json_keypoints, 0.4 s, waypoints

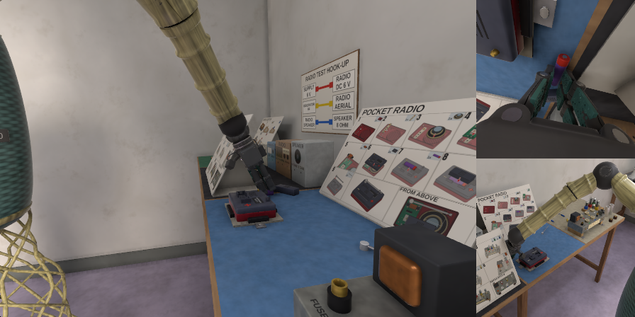R 758 312 31, 41 11 -91, -25 97 0, 16. Camera 755 -439 239, -11 98 -15, 99 10 -5
{"arm": {"points": [708.5, 299.4, 139.7, 762.2, 294.8, 30.9, 753.0, 329.9, 30.9]}}

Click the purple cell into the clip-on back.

{"arm": {"points": [709.1, 265.6, 189.0, 752.6, 278.1, 77.4, 742.4, 295.2, 77.1]}}
